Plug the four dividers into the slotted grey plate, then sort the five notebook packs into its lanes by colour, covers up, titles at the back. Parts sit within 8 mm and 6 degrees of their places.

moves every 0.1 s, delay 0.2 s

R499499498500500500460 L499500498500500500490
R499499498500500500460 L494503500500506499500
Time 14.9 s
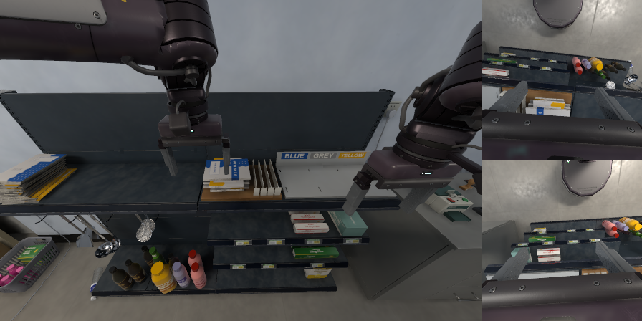C536 R570573301500600500400500495110e606504233 L478565321500600500400500495110e428497262

R499499499500500500460 L487507503501516498500
R498499499500500500460 L480511506502525498500
R498499499500500500460 L474515509502532498500
R498500499500500500460 L472517509502535498500
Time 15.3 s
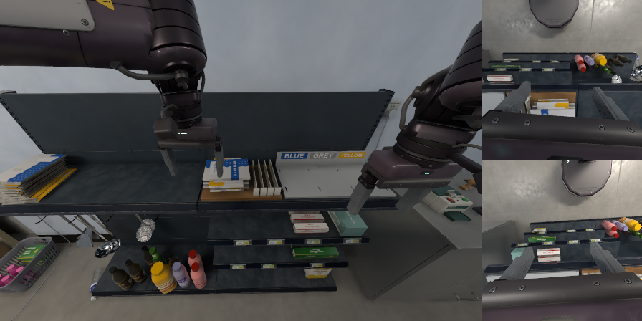C536 R570573301500600500400500495079e606504233 L473568323502600501402502518100e423498261

R499500498500500500460 L472517509503536498500
R500499498500500499463 L473517509503536498500e479513505
L473516509503536499500e479515508
L472517510504536500500e481514507
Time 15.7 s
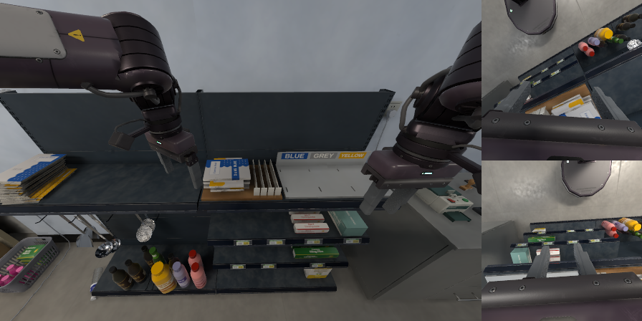C536 R570573301500600499400500495031e606504233 L463575327506600502421503561100e417500260

L471518510504536500500e483515506
L472518509504536501500e486513505
L472517509504536501500e488512505
L472516510504536501500e489512505
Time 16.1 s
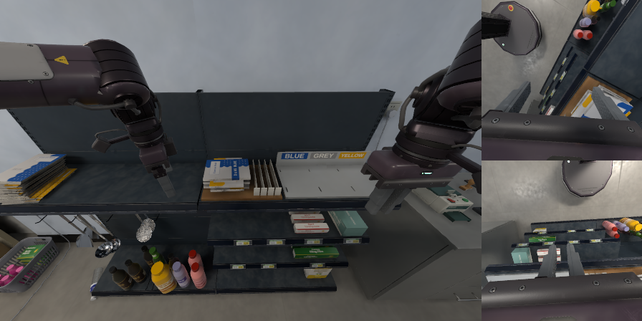C536 R570573301500600499400500495016e606504233 L449584332508600504472499596100e406508263

L471518510503536502500e491513507
L471518509503536503500e493511507
L471518509503536503500e492513508
L472517510503536503500e495511508
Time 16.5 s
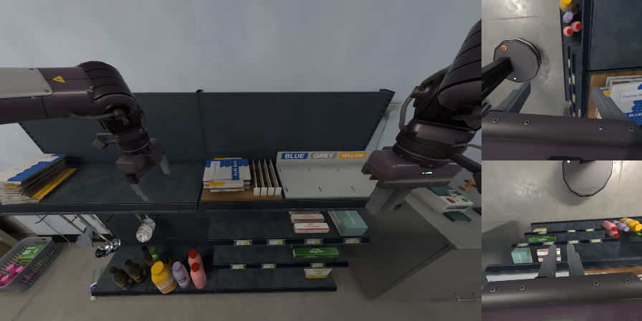C536 R570572301500600500400500495016e606504233 L436592337508600504527494596100e402513265

L471517509502536503500e496512509
L471517509502537503500e497512510
L471518509501537503500e499512511
L471517509500536504500e501513513
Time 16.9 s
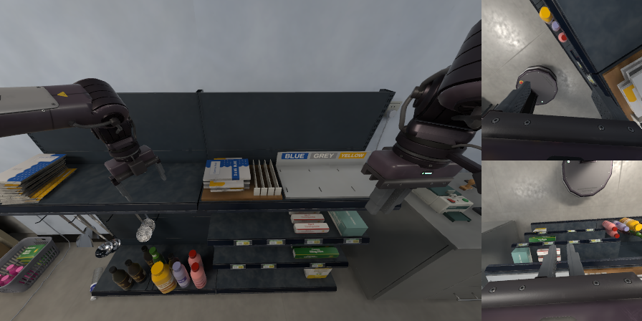C536 R570573301500600500400500495016e606504233 L424601342506600503574494567100e399519267

L471517509500536504500e502513514
L475515508500532503500e502512513
L480512506499526502500e504509511
R500500498 L488507503500517502500
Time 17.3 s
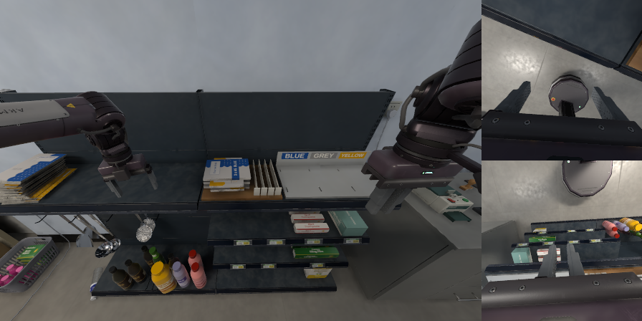C536 R571572301500600499400500495016e606504233 L411608346502600500598498520100e399524272

L496503500
hold
L500498498500500500500
hold
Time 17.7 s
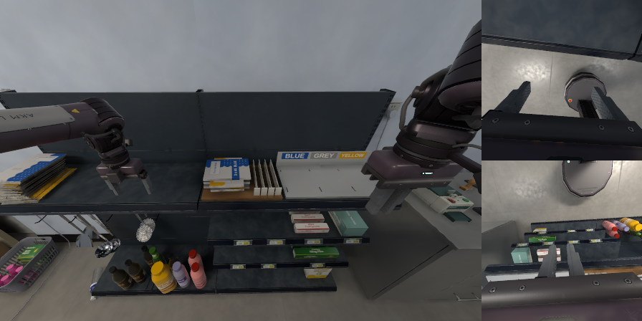C536 R570572300500600500400500495016e606504233 L408611347500600500600500505100e399525273

hold
L501500499
hold
R501499497
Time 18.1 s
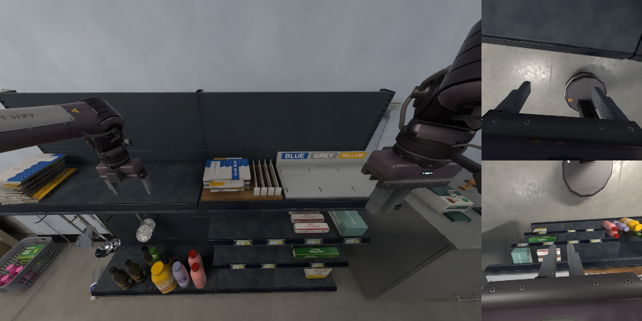C536 R570572301500600499400500495016e606504233 L408610347500600500600500505100e399525274

hold
hold
hold
hold
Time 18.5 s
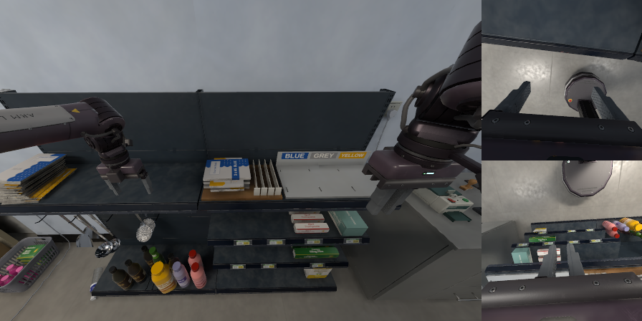C536 R571572300500600500400500495016e606504232 L408610347500600500600500505100e399525274

hold
R501499499501500501500
R502499500501499502500
R504498501502499503500
R506497502503499504500
R508497503504498506500
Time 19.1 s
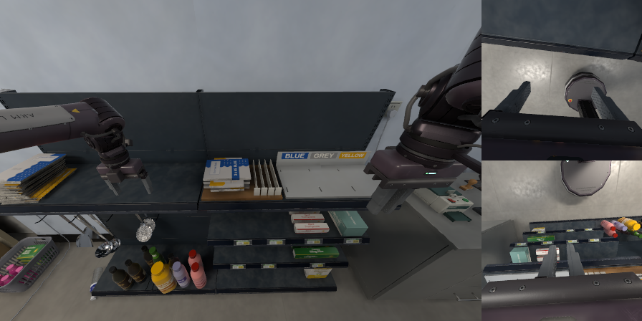C536 R571572301498600501400498494016e608505231 L408610347500600500600500505100e399525274

R510497504505496507500
R511498506506496508500
R512499507506495509500e515517492
R512499508507494510500
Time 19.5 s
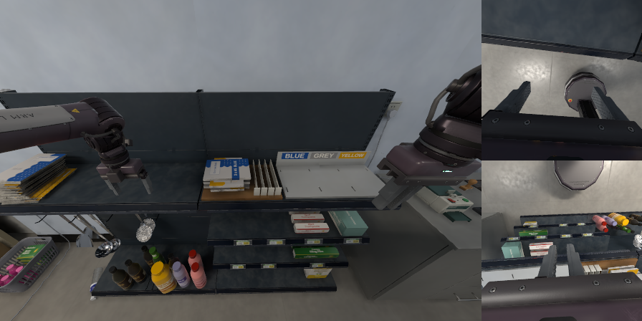C536 R575571303487599508401488489016e615512228 L408610348500600500600500505100e399525274

R511500509508493511500
R509503510510491512500
R507505512511490512500
R505507513511489511500 L500499499
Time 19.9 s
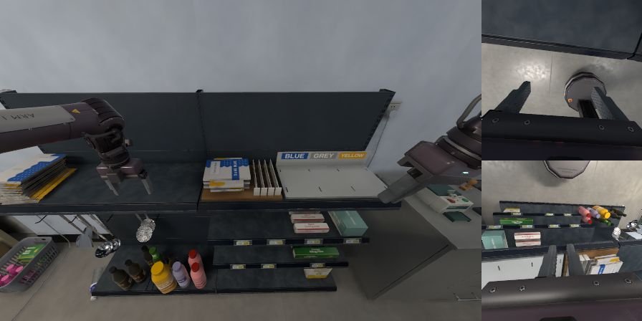C536 R580572308468593517407473475016e623525225 L408611348500600500600500505100e399525274

R501509515511487511500
R494511518513485511500e515541514
R487512520514483511500e513544522
R481513521514482509500e510542526
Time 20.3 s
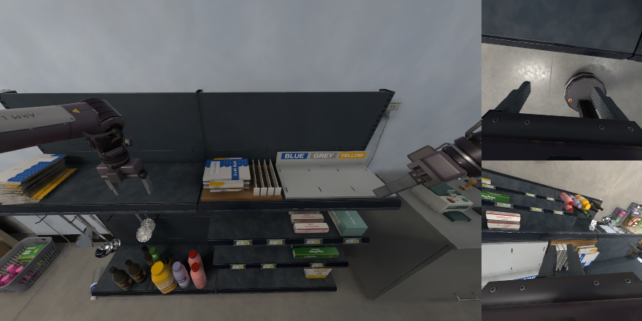C536 R581575315450583524418464455016e628537226 L408610348500600500600500505100e399525274

R474513522515481508500e506539532
R465511523516479507500
R457509523517478505500e496533543
R450509521518476503500e492526547
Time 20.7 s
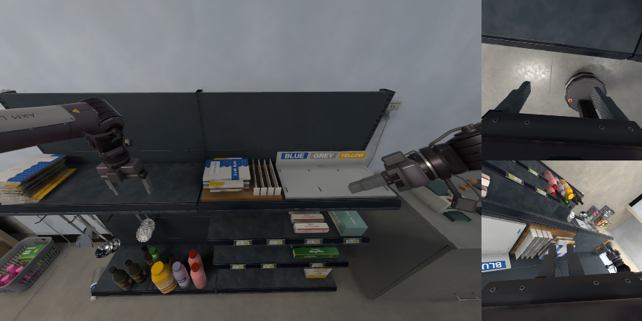C536 R571581325432569524441467426016e632555236 L408610348500600500600500505100e399525274

R444506519519475500500e487518553
R440504516519475498500e481512554
R438503512520474497500e478502552
R438502508521473495500e474494552
